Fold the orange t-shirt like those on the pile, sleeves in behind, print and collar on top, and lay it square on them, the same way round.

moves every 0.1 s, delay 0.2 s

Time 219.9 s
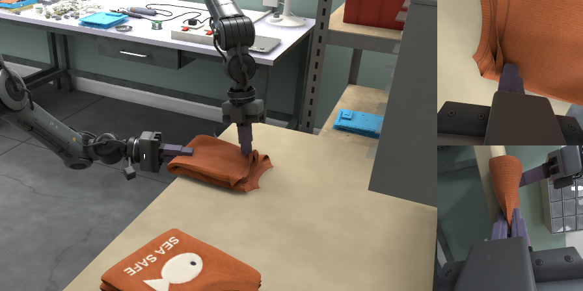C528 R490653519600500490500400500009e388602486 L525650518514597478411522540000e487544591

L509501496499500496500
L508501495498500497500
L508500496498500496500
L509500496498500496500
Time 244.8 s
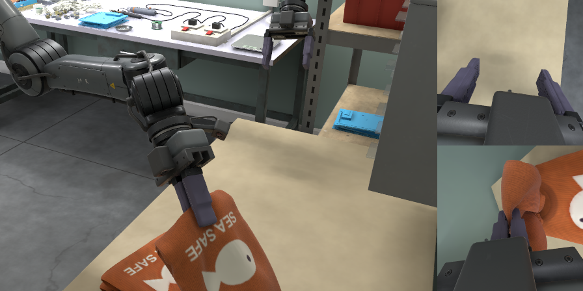C528 R500609389538564433447574541008e414586482 L544596529486575436410517540090e495523622

R492508506498500496500
R493508505497500497500
R493507505497500497500
R494506505498500497500
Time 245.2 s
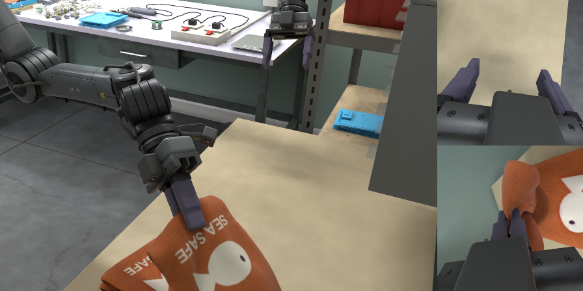C528 R496613392541559431451578538008e409592487 L544596529486575436410517540090e495523622

R494506504498500497500
R495506504498500498500
R495504503499500498500
R497503502
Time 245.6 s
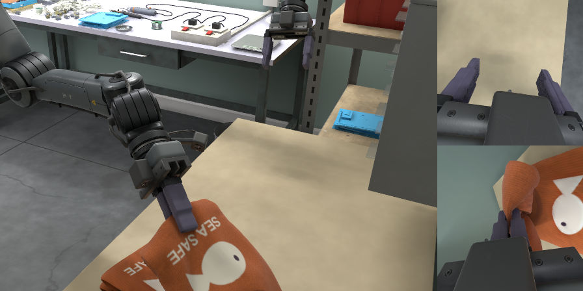C528 R494616394543555429454582535008e405596492 L544596529486575436410517540090e495523622

hold
hold
hold
hold
